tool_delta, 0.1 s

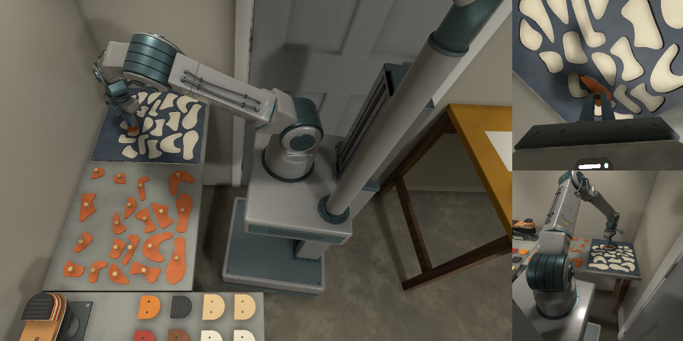R -384 834 722, 1 100 0, 88 0 -48, 11. Base. Camera 1687, 7 84 54, 100 -8 0

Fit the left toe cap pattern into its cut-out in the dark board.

R498500509500499499489 B500500500
